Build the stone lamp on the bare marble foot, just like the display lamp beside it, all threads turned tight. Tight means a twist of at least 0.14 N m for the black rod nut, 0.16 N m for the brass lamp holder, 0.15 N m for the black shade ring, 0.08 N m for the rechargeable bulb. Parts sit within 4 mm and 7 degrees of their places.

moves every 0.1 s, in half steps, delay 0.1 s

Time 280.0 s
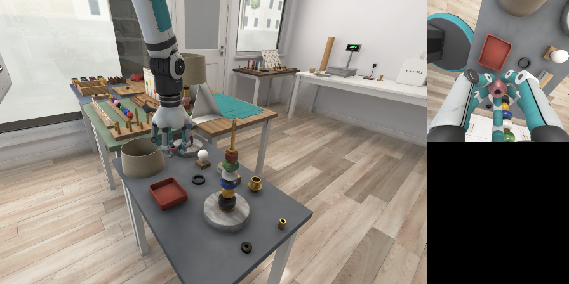C529 R474578386500600500600500505029t500477646i521493647m513518646r487518646l478493646e453424345

R575418469499532499500
R575418469499532499500
R574418470500532500500
R574418470500530500500
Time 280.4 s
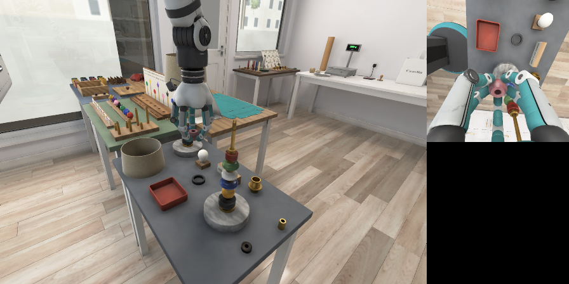C529 R489563380500600500599500484029t500477646i521493647m513518646r487518646l478493646e456416335

R575418469499530499500
R575418469499530499500
R568424471500528500500
R560432474500524500500
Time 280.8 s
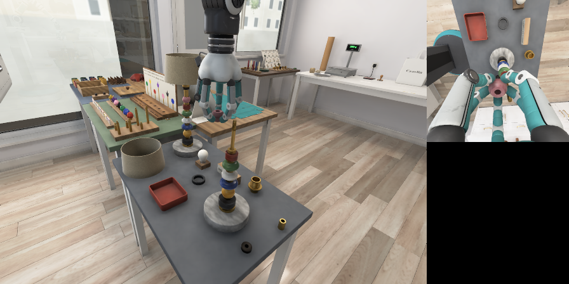C529 R505545374500600500592500462029t500477646i521493647m513518646r487518646l478493646e457409324

R546448480500518500500
R529466486500510500500
R514484494499504499500
R503494497499502499500
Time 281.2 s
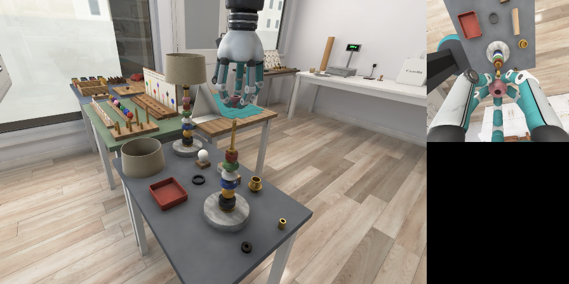C529 R514536371500600500587500451029t500477646i521493647m513518646r487518646l478493646e458406318

hold
hold
R501518496
R501538496t500507497i489503495m494491496r507492496l509503496
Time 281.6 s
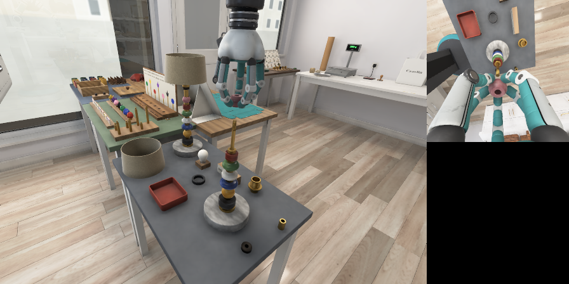C529 R514536371500600500587500451029t500477646i521493647m513518646r487518646l478493646e457406318

R500540497t500506497i490503495m495492496r506493496
R500532497l508502496
R498524496i491502496m495493496
R498518496t500505498r506493496l508502497
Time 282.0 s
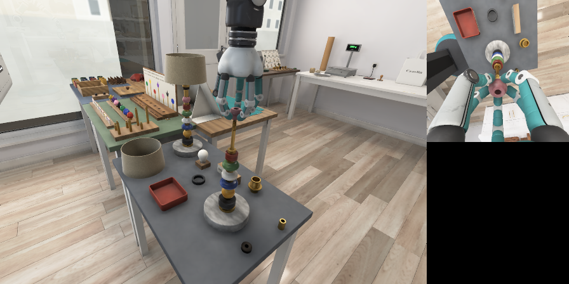C529 R514544370500600500587500451030t500477646i521493647m513519646r487519646l478493646e461409321

R498520496l507502497
R500526497
R500526497
R500524497i492503496m496494497r505494497
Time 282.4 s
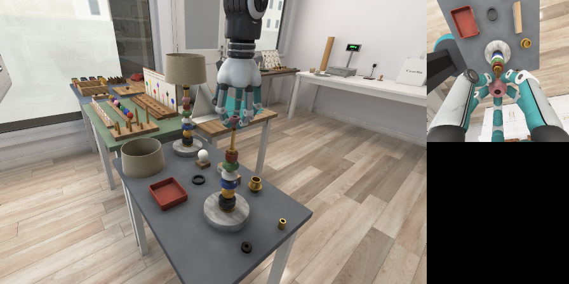C529 R514550370500600500587500451030t500477646i521493647m513518646r487519646l478493646e464412323

R498514496
hold
hold
hold
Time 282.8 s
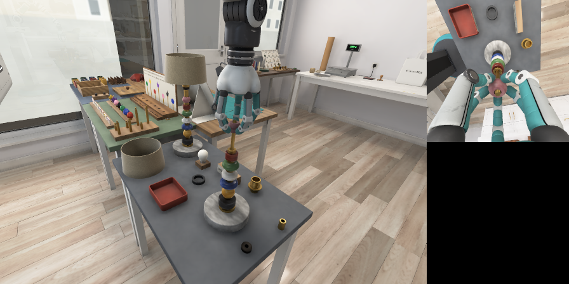C529 R514552370500600500587500451030t500477646i521493647m513518646r486519647l478493646e464413324

R500518497
R500540497
R500550497
R500548497
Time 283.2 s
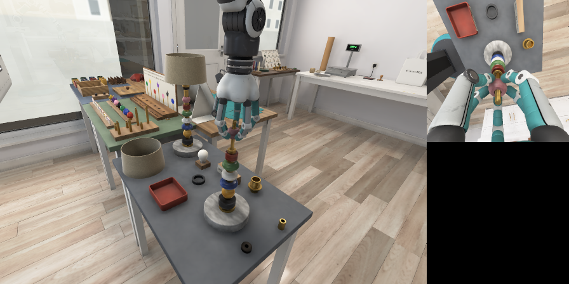C529 R514558370500600500587500451030t500477646i522493647m513518646r486519647l478493646e466416326

R500536497
R500522497
R499508499
hold
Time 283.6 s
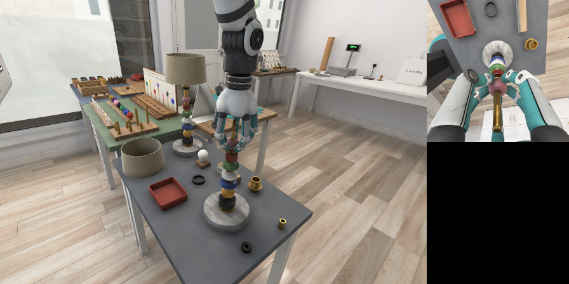C529 R514566370500600500587500451030t500477646i522493647m513518646r486519647l478493646e470421329

R500498497
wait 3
Rt500503499i496501498m498497498r503497498l504501498
Rt500501500i499500500m500499500r500499500l501500500
Rt500499500i501500500m500501500r500501500l499500500
Rm500501500r500501500l499500500
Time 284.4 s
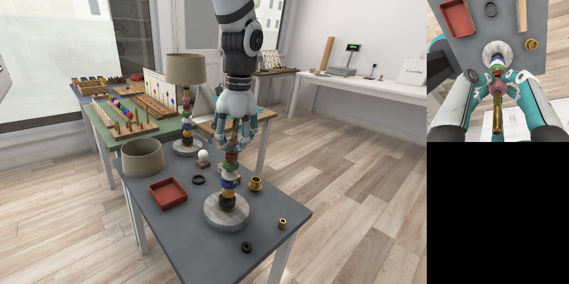C529 R514566370500600500587500451031t500476647i522493647m514519647r486519647l477493646e470421329

Rt500499500i501500500m500501500r499501500
Rt500499500m501501500l499500500
Rt500495500i505498500m503504500r497504500l496498500
Rt500493500i507497500m504505500r496506500l493498500
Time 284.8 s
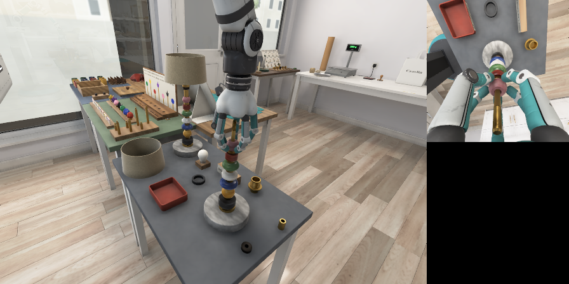C529 R514566370500600500587500451034t500475647i524493647m514520647r485520647l476492647e470421329

Rl494498500
hold
hold
Rm501501500
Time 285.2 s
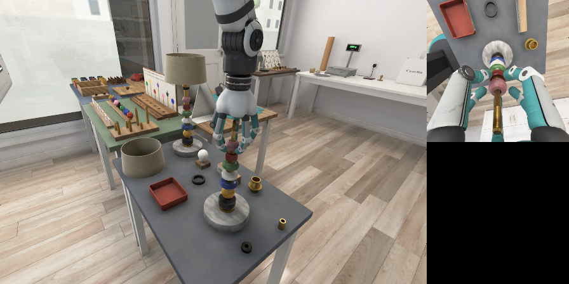C529 R514566370500600500587500451047t500468647i530490647m518525647r481526647l470490647e470421329

R500488497
R500470497
R498448496
R498430496
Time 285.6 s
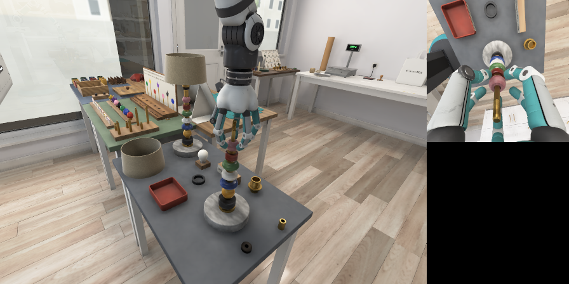C529 R515562370500600500587500451048t500468647i530490647m519526647r481526647l469490647e469419328

R499422499
R499422499
R500436497
R500454497
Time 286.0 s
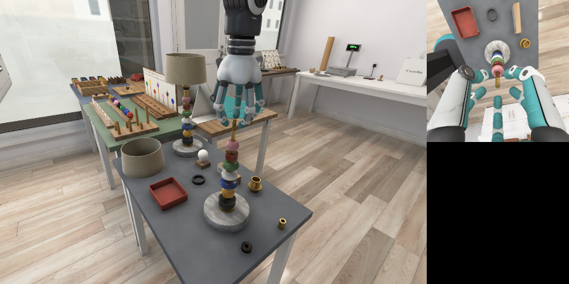C529 R514545370501600500587499451048t500468647i530490647m519526647r481526647l469490647e462411322

R500472497
hold
hold
hold
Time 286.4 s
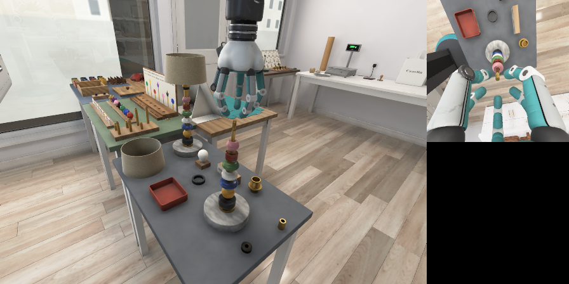C529 R514541370500600500587500451048t500468647i530490647m519526647r481526647l469490647e460408320

hold
hold
R498498496
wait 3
R516496477500504500500t500504500i495502500m498496500r503496500l504501500
R535496456500512500500t500506500i494502500m497495500r504495500l505502500
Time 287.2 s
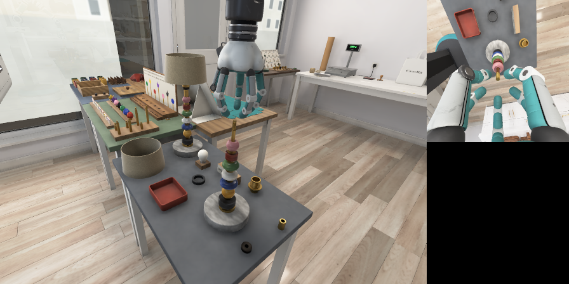C529 R515541370500600500587500450048t500468647i530490647m519526647r481526647l469490647e460408320

R556514440501518501500t500506500i494502500m496495500r504495500l505502500
R570538437501520501500t500506500i495502500m496495500r504495500l505502500
R571572456500516500500t500503499i495502498m497496498r503496498l504501499
R561596478499512499500t500510496i485505493m491488493r509487493l514504494
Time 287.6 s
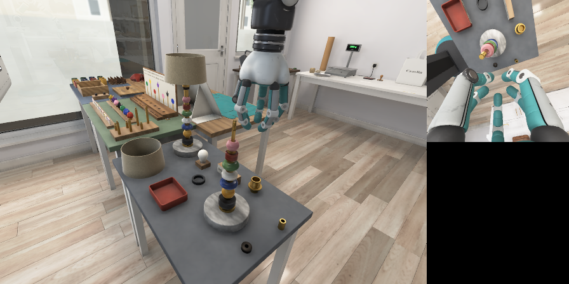C529 R528546358499600500580501440033t500476647i524492647m515520647r486520647l475492647e467411316

R554610492499508499500t500501500i499500500m499499500r500499500l502501500
R548612498501506499500
R547612500501504499500t500496502i506498503
R548612498500504497500l498499501
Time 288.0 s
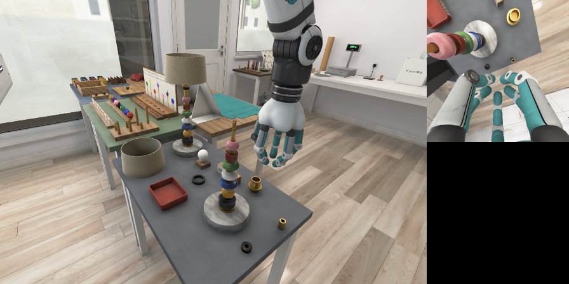C529 R539570357499600500576501435027t500478646i520493646m512517646r487517646l479494646e482427321

R550614500500504497500m501501500
R548612501501504499500
R545606501501504499500
R541596500501504499500
